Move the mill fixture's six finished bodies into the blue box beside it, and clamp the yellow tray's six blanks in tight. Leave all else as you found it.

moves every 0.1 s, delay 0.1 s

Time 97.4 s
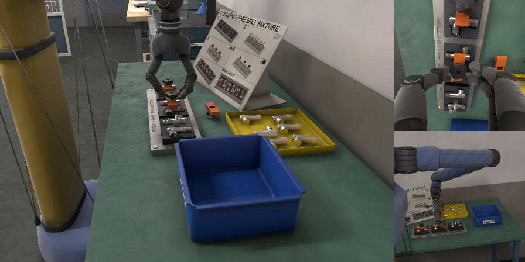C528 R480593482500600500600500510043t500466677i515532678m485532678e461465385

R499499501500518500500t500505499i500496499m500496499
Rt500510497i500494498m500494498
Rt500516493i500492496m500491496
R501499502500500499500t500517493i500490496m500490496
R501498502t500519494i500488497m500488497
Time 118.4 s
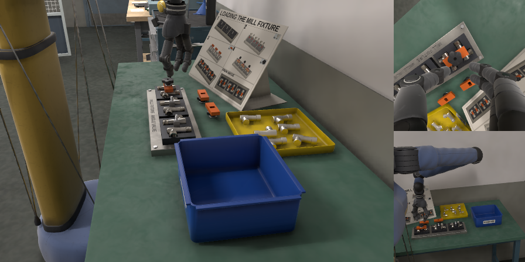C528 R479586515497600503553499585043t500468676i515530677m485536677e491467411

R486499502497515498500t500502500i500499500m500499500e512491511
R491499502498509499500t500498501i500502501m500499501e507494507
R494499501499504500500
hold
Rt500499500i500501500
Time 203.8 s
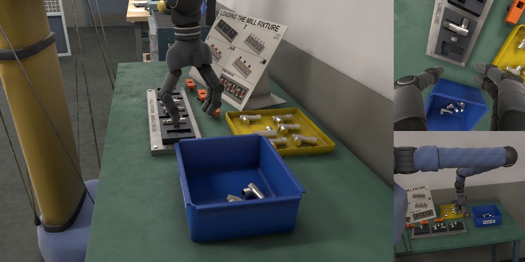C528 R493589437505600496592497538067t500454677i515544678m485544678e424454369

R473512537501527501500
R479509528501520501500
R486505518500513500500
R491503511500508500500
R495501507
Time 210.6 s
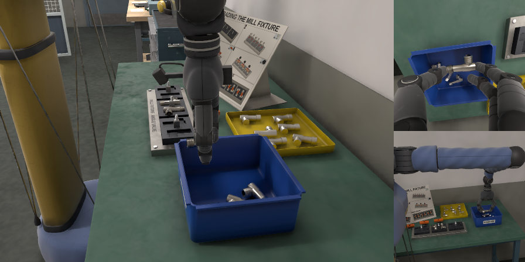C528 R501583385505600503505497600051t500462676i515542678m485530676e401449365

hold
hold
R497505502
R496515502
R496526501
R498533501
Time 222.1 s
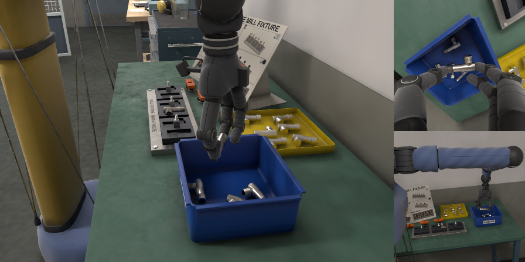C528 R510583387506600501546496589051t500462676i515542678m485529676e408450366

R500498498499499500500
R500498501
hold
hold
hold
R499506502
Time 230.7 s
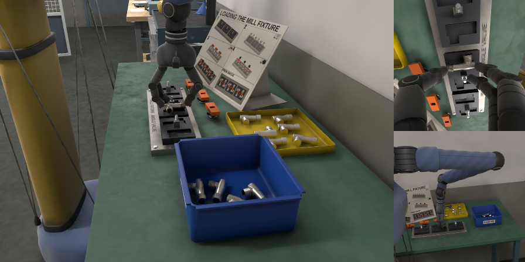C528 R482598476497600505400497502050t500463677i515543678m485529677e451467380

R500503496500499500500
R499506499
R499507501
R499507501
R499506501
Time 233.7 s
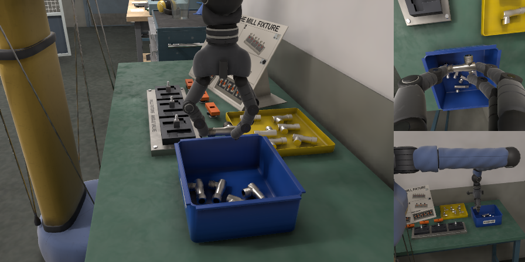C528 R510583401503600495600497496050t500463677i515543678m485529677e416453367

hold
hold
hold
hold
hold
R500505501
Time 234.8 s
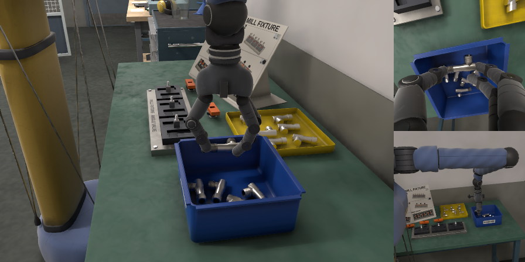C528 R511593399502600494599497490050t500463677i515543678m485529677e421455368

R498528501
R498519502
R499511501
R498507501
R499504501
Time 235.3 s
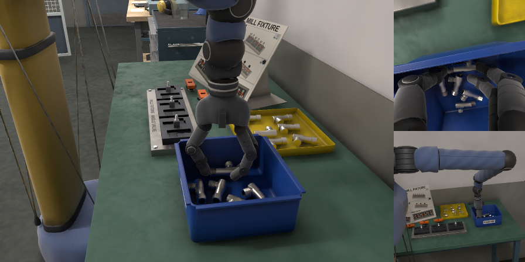C528 R511608399502600494599497490050t500463677i515543678m485529677e426460370

R499502501
R499500501
hold
hold
hold
hold
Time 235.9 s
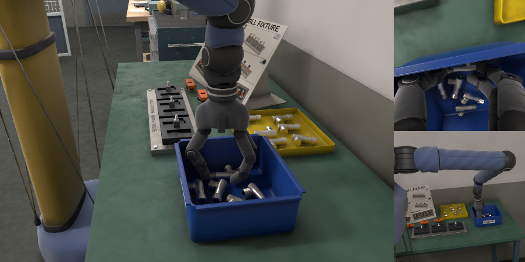C528 R511610399503600494599497490050t500463677i515543678m485529677e426461370

Rt500507499i500489499
Rt500502500i500496500
Rt500499500i500501500m500501500
Rt500498500i500502500m500502500
Rt500497500i500503500m500504500
R499497501t500496500i500504500m500505500
R499489501t500494500i500505500m500511501
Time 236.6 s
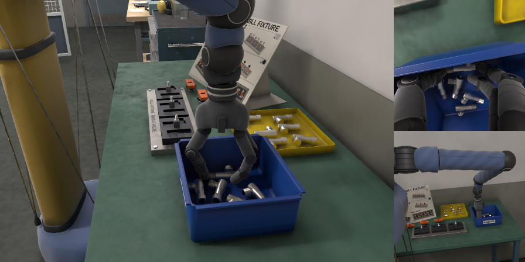C528 R511610399503600494599497490055t500460677i515545678m485531677e426460370

R500478501i500501500m500510501
R500465501i500498500m500508501
R499456501i500495500
R499451502500496501500e489485496
R501453504501489501500t500505500i500496500m500496501
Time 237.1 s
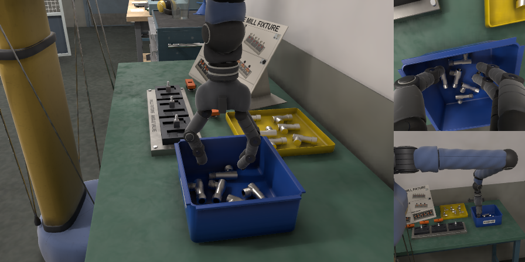C528 R511597399503600494599496490067t500455677i515547679m485543678e421456368

R509469511501474501500t500512499i500490499m500488500
R516488518500460501500t500512500i500488500m500488500
R520499522500452501500t500512500i500488500m500487500
R521500523500451500500t500510500i500488500m500495500e523502506
R520498523500452500500t500505500i500494500m500495500
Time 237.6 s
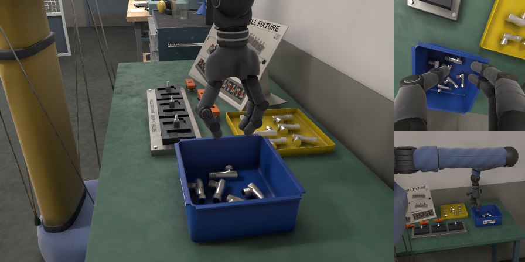C528 R517584405504600497591497542042t500468677i515533678m485531678e423454369

R519497523500452500500t500503500i500494500m500496500
R517498522500451500500t500502499i500498499m500497499
R519499523500451500500t500506499i500496499m500495499
R520499522500451500500t500502500i500498500m500498500e530501511
R520498523500451500500t500503499i500497499m500497499e531500512
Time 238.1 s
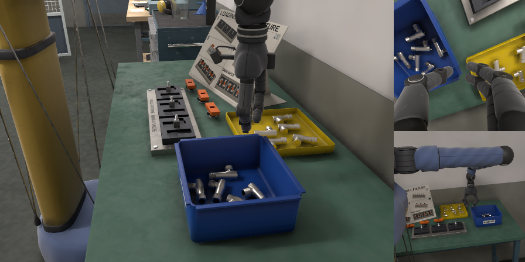C528 R528584417504600501524498597027t500475676i515525678m485524678e435455372

R520497523500451500500t500497501i500500501m500501501e529500512
R519498523499452500500e529501513
R519498523499452500500e532499515
R519498523499451500500t500499500e530498515
R519498523500451499500e531498516
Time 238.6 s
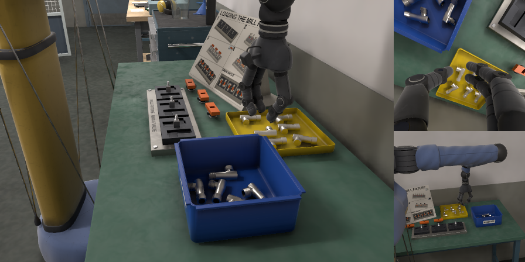C528 R539584428501600503439498580027t500474677i515524678m485524678e451454379

R519498523500451499500
R519498522499452499500
R520499523499451499500
R520500523499451499500e532497521
R519503523500451499500e530497521
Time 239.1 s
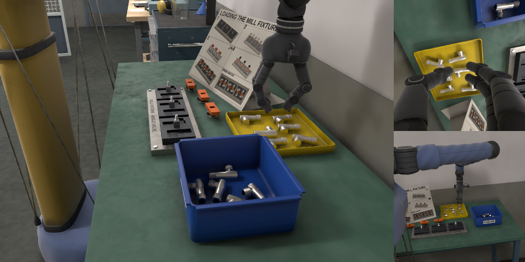C528 R550584440499600502400499502027t500474676i515524679m485524679e467452388

R519509523500452499500e529499522
R518517522500452499500e531502525
R518521522500451498500
R519521523500452498500
R516521521500454498500
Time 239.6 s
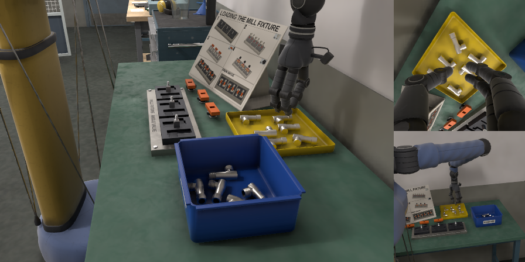C528 R561591451498600501436499423027t500474676i515524679m485524679e482451400

R515518519500458498500
R511513514501468499500e518502519
R508508511501479499500
R504503506500488499500
R501502503500493499500
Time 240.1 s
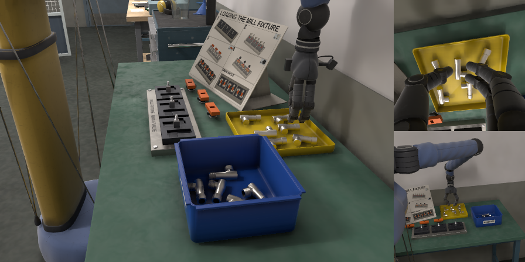C528 R569601460499600500497500400027t500474676i515524679m485524679e493452410

R500500502
hold
hold
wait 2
R500499501
R501501501500499500500
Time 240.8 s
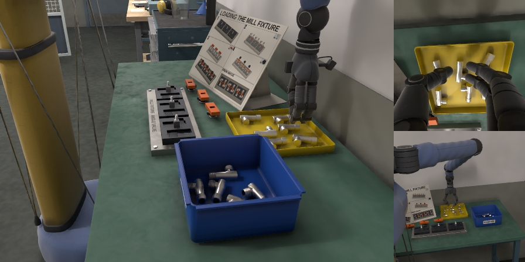C528 R569602460500600500503500400027t500474676i515524679m485524679e494453411

R501502501500498500500
R501503501
R500503501
R499504501
R499504501
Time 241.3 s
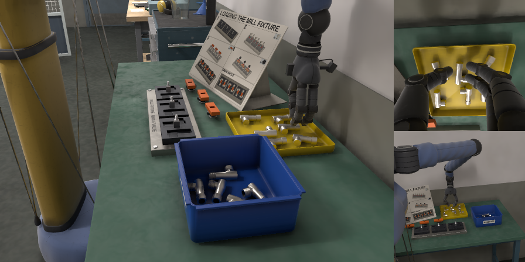C528 R570604460500600501505501400027t500474676i515524679m485524679e495454412

R499504501
R499504501
R499504501
R499504501
R499504501
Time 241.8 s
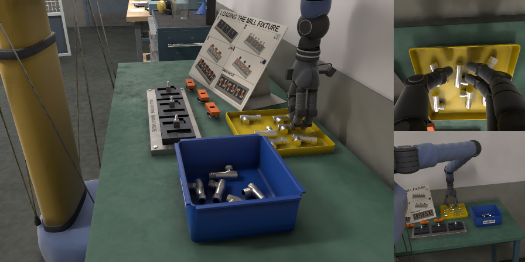C528 R570607460500600501505501400027t500474676i515524679m485524679e495456413

R499503501
R499503501
R499503501
R498504501
R499504501
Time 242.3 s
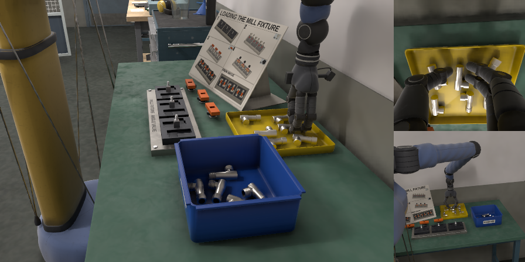C528 R570610460500600501505501400027t500474676i515524679m485524679e496458414

R499498501
Ri500501500
hold
hold
hold
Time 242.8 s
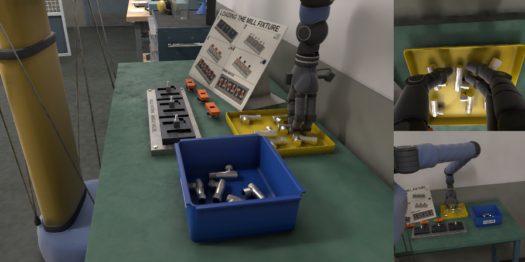C528 R570610460500600500505500400027t500474676i515524678m485524678e496458414

Rm500500499
Rt500501500i500498500m500497499
Rt500505500i500495500m500495500
Ri500495500
Rt500505500i500495500m500496500
Rt500505500i500495500m500495500
Rt500502500i500495500m500498500
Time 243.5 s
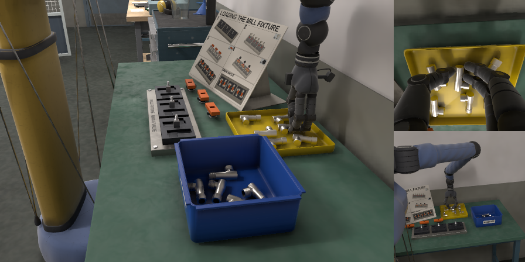C528 R570610460500600501505501400018t500479677i515520678m485520678e496458414

Rt500506498i500495498m500495498
Rt500515494i500489495m500489495
Rt500523489i500483492m500482492
Rt500523489i500482493
Rt500523489i500482493m500482493
hold
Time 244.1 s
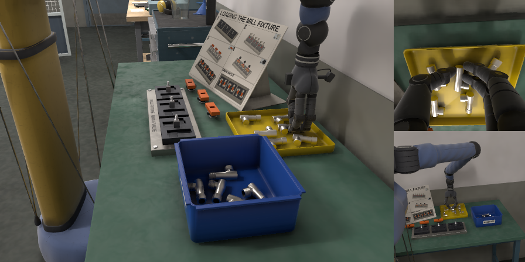C528 R570610460500600500505500400013t500482676i515517678m485517678e496458414

hold
hold
R499497501
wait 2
R499489501
R498480501
R494475503
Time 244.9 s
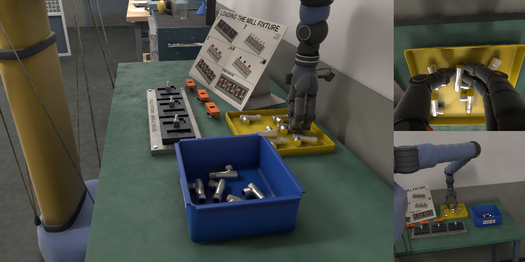C528 R570609460500600501505501400013t500482676i515517678m485517678e495457414

R487476507499499500500
R474481515499499499500
R462487521500499498500
R453492525500498498500
R452492526
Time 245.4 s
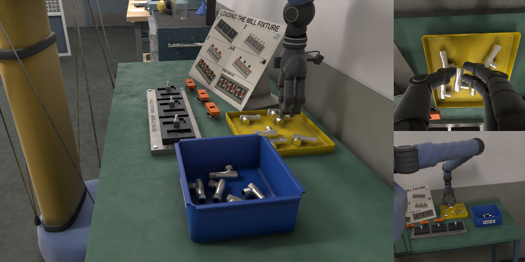C528 R561599466502600500506500400013t500482676i515517678m485517678e490452407

R452492527501498499500e489498489
R452492527501498499500e489498489
R451491527500498499500e491500491
R452491527500499499500e493501493
R452492527500499498500e494503494
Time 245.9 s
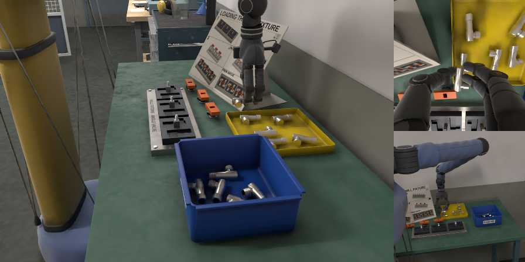C528 R536596479506600500509500400013t500482676i515517678m485517678e484451401

R452491527501498498500e495503497
R451492527501498499500e498503499
R452492526500498499500
R452492527500498499500
R452492527500499499500
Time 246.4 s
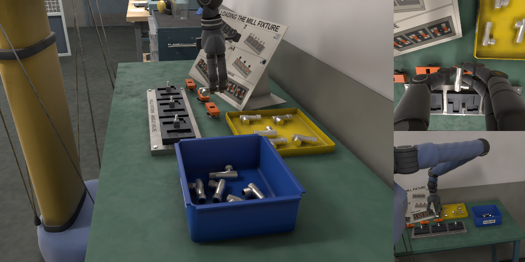C528 R511592493510599501512500401013t500482676i515517678m485517678e483452401

R452492526500499499500e510507510
R453492526501498498500e511506513
R456494524
R461497521500499499500
R475504514
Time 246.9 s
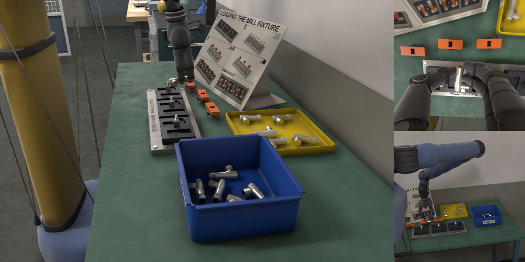C528 R487589506514599502515500401013t500482676i515517678m485517678e490456408

R489510507500499500500
R497511502
R499506500
R499501501
hold
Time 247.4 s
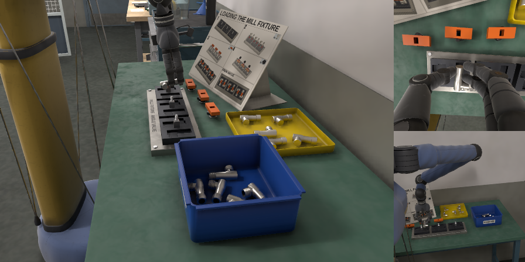C528 R481593510515599502516500401013t500482676i515517678m485517678e493462412

hold
hold
hold
hold
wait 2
R499499501
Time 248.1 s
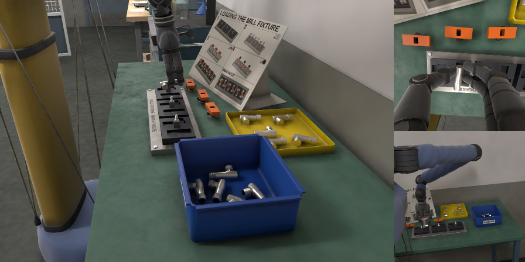C528 R481593510515599503516500401013t500482676i515517678m485517678e493462412

hold
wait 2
R499499502
R499502502499501499500
R499503503498501498500
R500504503498501498500
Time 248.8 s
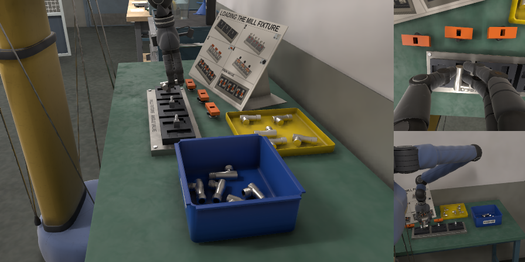C528 R481594510515599502515500401013t500482676i515517678m485517678e493463412

R500504502
R499504501e492510493
R498503501500500499500e489512490
R498504500e487513489
R499504501e489511490
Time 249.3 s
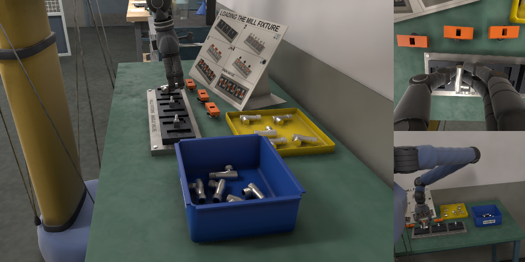C528 R481597510517599501514498401013t500482676i515517678m485517678e494468414

R499504501
R499503502
R499503502
R499504502
R499504501
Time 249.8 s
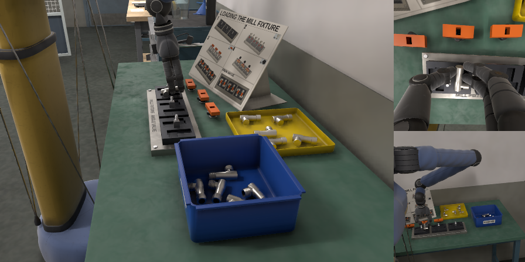C528 R481600510517598501514498401013t500482676i515517678m485517678e492472413

R499497501
hold
hold
hold
hold
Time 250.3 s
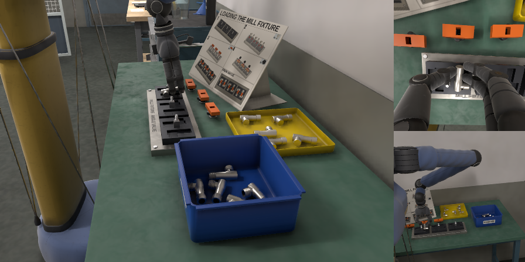C528 R481600510517598501514498401013t500482676i515518678m485518678e492472413

hold
R497498501
R496498501
R496499501t500521490i500481492m500481492
hold
hold
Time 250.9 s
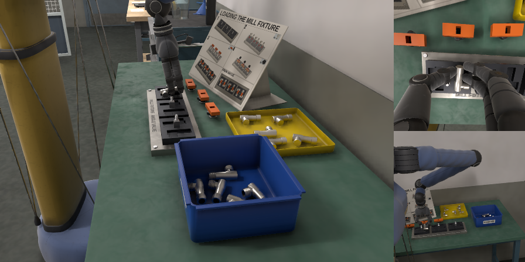C528 R480600510517598501514498401013t500482676i515518678m485518678e492472413

hold
Rt500511496i500490497m500490497
Rt500501500i500499500m500499500
Rt500499500i500501500m500501500
R499497501t500497500i500502500m500502500
R499490501t500497499i500503499m500503499
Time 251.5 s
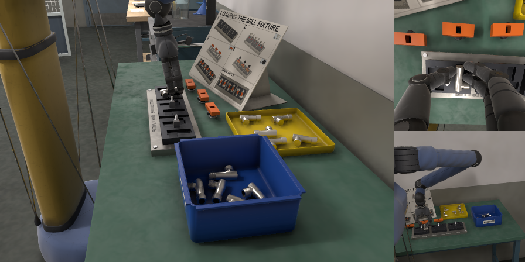C528 R480600510517598501514498401017t500480676i515519679m485520679e492472413

R500483501500501500500t500497500i500505500m500504500
R504481497500507500500t500497500i500504500
R510484491499516501500t500497501m500502500
R519492483500529502500e496482493
R528499476500541502500
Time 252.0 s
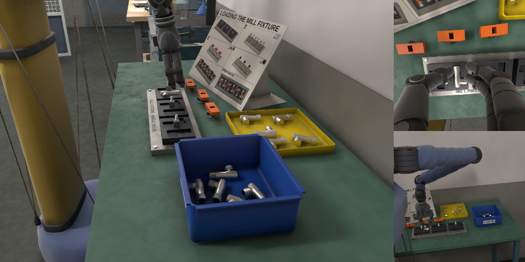C528 R483593507516599498498498400025t500476676i515524678m485523678e492467412

R532503471500548503500
R533504469501550503500
R534503468501550502500e483492482
R534503468501550501500e483493482
R534503469502550501500e481496482
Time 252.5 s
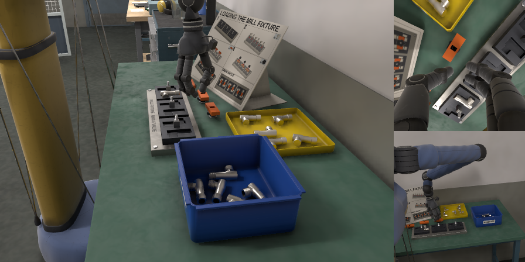C528 R501595491506599490422499438026t500475677i515524678m485524678e487461405

R533504469502550501500e480500482
R533503469502550500500e480501483
R533503469502550499500e481503485
R533504468502550499500e481504485
R533503468502550498500e483503487
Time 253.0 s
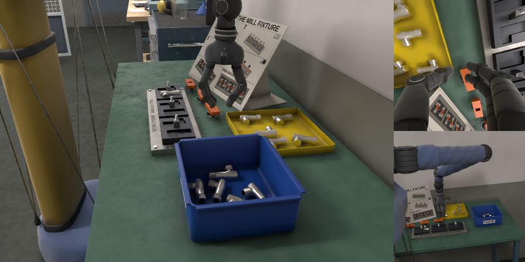C528 R518598474497600494403499525026t500475677i515524678m485524678e477460396

R533503468501550497500e484503488
R533503469501550497500e485507490
R531503470501548497500e487508492
R528503472501544497500e490507494
R521502479500534498500e495504497
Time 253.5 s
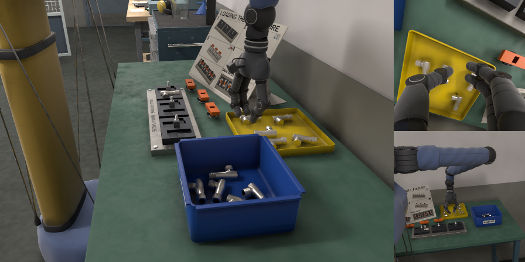C528 R536601457498600499460500592026t500475677i515524678m485524678e470463391

R514501486500523498500
R509499493499513498500
R503499496499507499500
R501498499
R499498500500501499500
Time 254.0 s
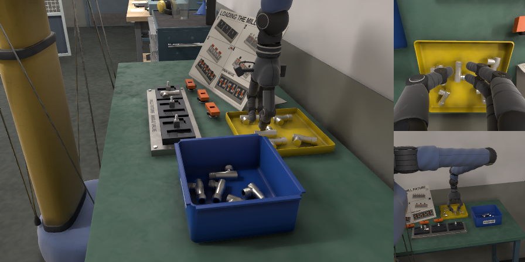C528 R542602450499600500491500600026t500475677i515524678m485524678e468464390

hold
R499499501500500500500
hold
hold
hold
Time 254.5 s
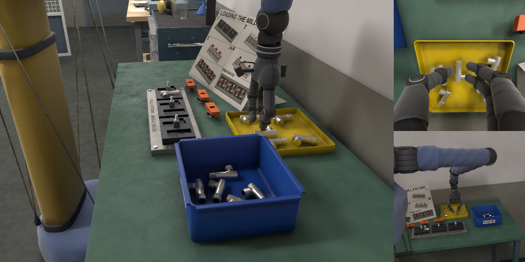C528 R542602450500600500491500600026t500475677i515524678m485524678e468464390

R498499501
R497501500500498500500
R497503500
R497504501
R498504501
R499504501
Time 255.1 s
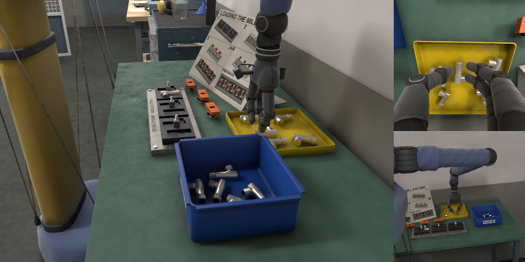C528 R541603450500600500490500599026t500475677i515524678m485524678e468465390

R499503501
R499503501500499499500
R499503501
R499504501
R499504501
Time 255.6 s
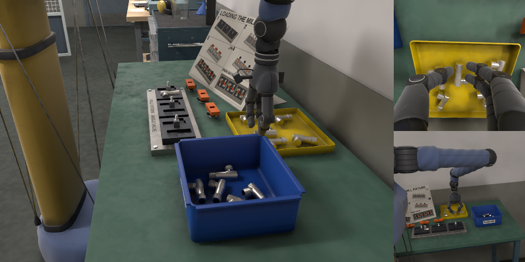C528 R541606450500600500489500599026t500475677i515524678m485524678e468466390

R499504501
R499504501
R499504501
R499504501
R499503501
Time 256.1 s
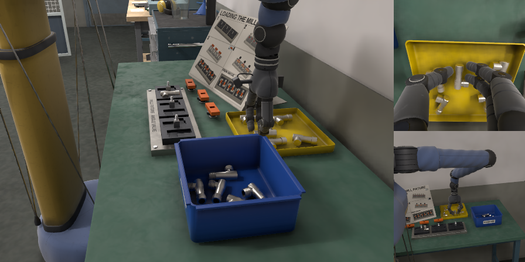C528 R541609450500600500489500599026t500475677i515524678m485524678e469468391

R499503501
R499498501t500499500
hold
hold
hold
hold
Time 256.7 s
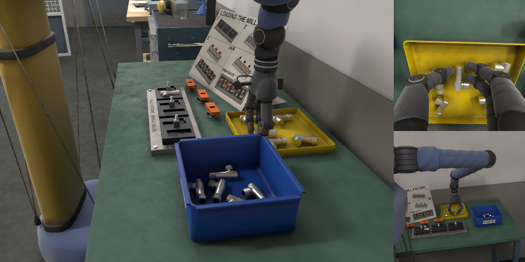C528 R541610450500600500489500599027t500475676i515524678m485524678e469468391

hold
Rt500501500i500498500m500498500
Rt500505500i500494500m500495500
hold
Rt500505500i500494500m500495500
Rt500505500i500494500m500495500
Rt500501500i500498499m500499500
R499499501t500509497i500492497m500494498
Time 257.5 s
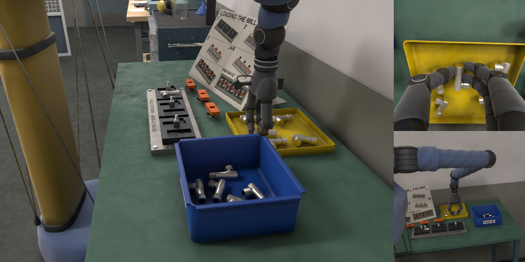C528 R541610450500600500489500599016t500479677i515518679m485518679e469468391

Rt500517492i500486494m500487494
Rt500524489i500481492m500482492
hold
R499496501i500481492m500482493
R499489501
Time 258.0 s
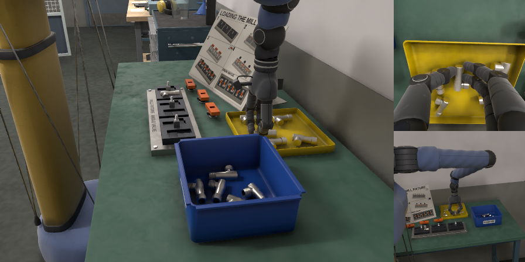C528 R541610450500600500489500599013t500481676i515517678m485517678e469468391

R499481502
R495475505
R489473510499500501500
R479476520499500502500
R470480530
